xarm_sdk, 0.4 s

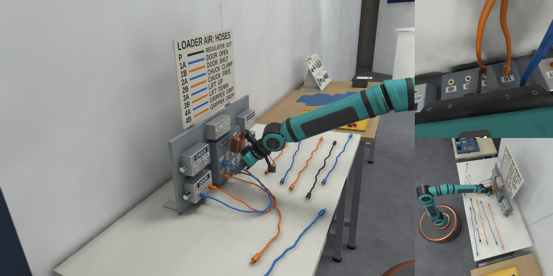R 791 249 58, 67 16 -73, -23 97 0, 13. Camera 63 1135 650, 66 -66 -36, -73 -68 -8
arm.set_servo_cartesian([791.0, 248.8, 57.9, 179.9, 43.4, -166.9])
arm.set_gripper_position(104)

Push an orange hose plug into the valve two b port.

arm.set_servo_cartesian([802.7, 251.9, 58.0, 179.6, 43.0, -167.4])
arm.set_gripper_position(0)
